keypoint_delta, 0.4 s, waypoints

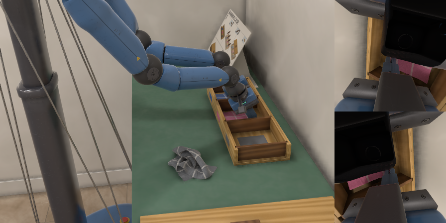R 276 781 1348, 45 88 16, 88 -47 6, 3. L 269 780 1443, 47 88 -9, -88 47 -6, 4. Base. Camera 825, -3 47 88, 100 7 0

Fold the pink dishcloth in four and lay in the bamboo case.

R504508501482510499524486501 L505508501482510500522488502 B500500500
